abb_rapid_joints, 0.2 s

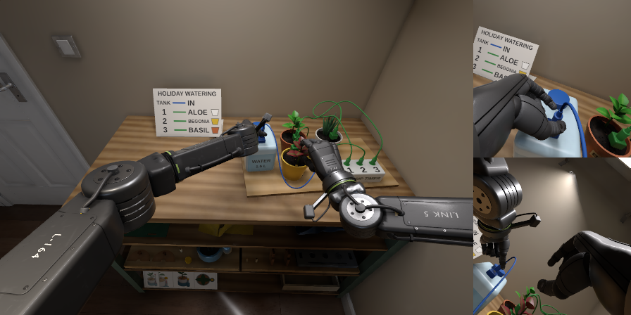R joints 86 69 -115 133 -39 -63 107, 530 -213 250, 85 4 -53, 51 19 84, 14, tips 13 21 104, 13 58 106, 5 37 62, -8 34 55, -18 33 50. L joints 76 -3 -90 52 21 -42 136, 715 -137 182, 42 -69 -59, -86 -51 -1, 11, tips 13 -23 105, 13 -56 105, 5 -37 62, -9 -34 55, -18 -33 50. Torso joints 798. Base. Head -5 43. Camera 137 -9 613, 73 -6 -68, -8 -100 0
T_ROB_R: MoveAbsJ [85.7,69.4,-115.3,132.5,-38.8,-62.9,107.1], vmax, fine, tool0;
T_ROB_R: g_MoveTo 14.1;
T_ROB_R: Set_thumb [12.8,20.7,104.3];
T_ROB_R: Set_index [13.1,58.1,105.7];
T_ROB_R: Set_middle [5.5,36.6,61.9];
T_ROB_R: Set_ring [-8.5,34.0,55.3];
T_ROB_R: Set_little [-17.8,32.5,49.7];
T_ROB_L: MoveAbsJ [76.0,-3.0,-90.2,51.8,21.2,-41.9,136.0], vmax, fine, tool0;
T_ROB_L: g_MoveTo 11.1;
T_ROB_L: Set_thumb [12.7,-22.7,104.6];
T_ROB_L: Set_index [12.8,-56.0,105.2];
T_ROB_L: Set_middle [5.1,-36.8,62.5];
T_ROB_L: Set_ring [-8.7,-33.9,55.5];
T_ROB_L: Set_little [-18.2,-32.9,50.2];
Set_torso [797.6];
Set_base [0.0,0.0,0.0];
Set_head [-4.6,43.0];

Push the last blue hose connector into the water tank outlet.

T_ROB_R: g_MoveTo 14.2;
T_ROB_R: Set_thumb [13.0,20.5,104.4];
T_ROB_R: Set_index [13.2,57.9,104.9];
T_ROB_R: Set_middle [5.4,36.7,62.1];
T_ROB_R: Set_ring [-8.5,34.0,55.1];
T_ROB_R: Set_little [-18.2,32.7,49.0];
T_ROB_L: MoveAbsJ [75.8,-3.3,-90.2,51.4,20.9,-41.7,136.2], vmax, fine, tool0;
T_ROB_L: g_MoveTo 10.8;
T_ROB_L: Set_thumb [12.6,-22.9,104.6];
T_ROB_L: Set_index [12.8,-55.6,105.1];
T_ROB_L: Set_middle [5.0,-36.9,62.7];
T_ROB_L: Set_little [-17.9,-32.9,50.3];
Set_base [0.0,0.1,0.0];
